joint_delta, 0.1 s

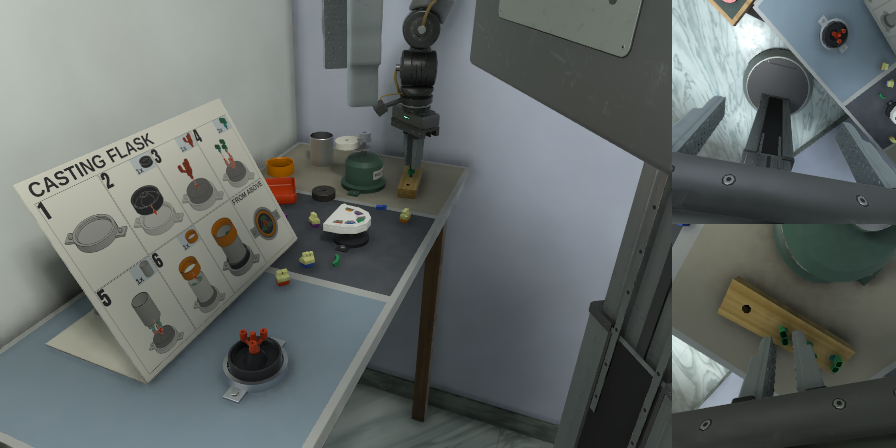R joints 77 109 -144 101 -23 -6 53, 45 -648 60, 0 0 -100, 38 -93 0, 18. L joints 126 3 -94 131 -64 25 -137, 315 27 423, 0 0 -100, 0 -100 0, 110. Torso joints 925. Base. Camera 391 451 519, -13 -87 -48, -99 16 -1

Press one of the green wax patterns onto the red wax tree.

R390424493485620508554500 L500500497499501499498500 B500500500
